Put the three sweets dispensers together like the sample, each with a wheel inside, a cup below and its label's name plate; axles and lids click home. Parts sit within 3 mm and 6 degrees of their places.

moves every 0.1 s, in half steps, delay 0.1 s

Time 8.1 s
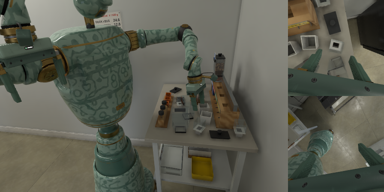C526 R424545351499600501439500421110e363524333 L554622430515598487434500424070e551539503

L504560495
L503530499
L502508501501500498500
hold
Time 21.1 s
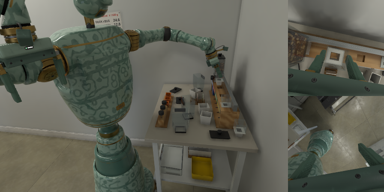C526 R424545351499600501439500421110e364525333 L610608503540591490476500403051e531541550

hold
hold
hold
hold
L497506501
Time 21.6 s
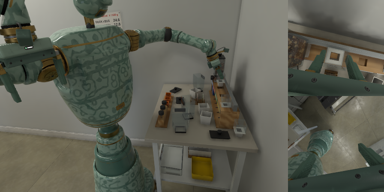C526 R424545351499600501439500421110e364525333 L611609503541590490476500403051e531541550

L496510498
L496514498503500499500
L498514499
L500516500500500500500
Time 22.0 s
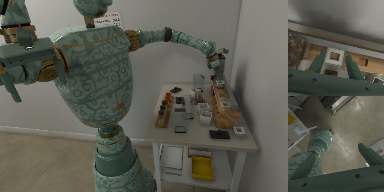C526 R424545351499600501439500421110e364525333 L610612503542590491475501403051e532542549

L499520502
L499524502
L500526500
L500522500
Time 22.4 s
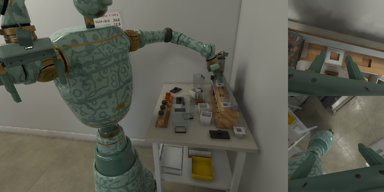C526 R424545351499600501439500421110e364525333 L610617503542590490475501403051e532543548

L498516499
Le506494496
L500502500
hold
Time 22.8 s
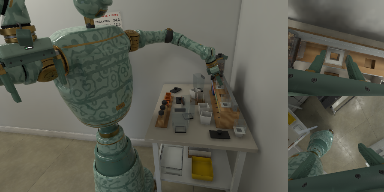C526 R424545351499600501439500421110e364525333 L610620503542590490475501403051e533543547

hold
L499500502500500500519
hold
hold
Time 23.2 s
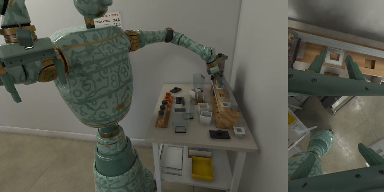C526 R424545351499600501439500421110e364525333 L610620503541590490475501403070e533543547

hold
L497496501
L490478502
L480458500
L472446484
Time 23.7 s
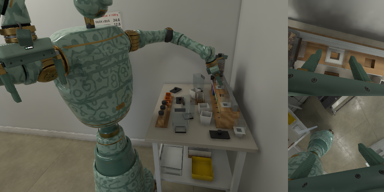C526 R424545351499600501439500421110e364525333 L609617503542590490476501403070e531542550

L470446459
L473460421
L477480390
L484492376
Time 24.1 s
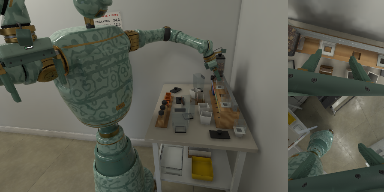C526 R424545351499600501439500421110e364525333 L603607491542590490476501403070e534541547

L484498374
L485500376499502502500
L485500376
L485500376e540500406
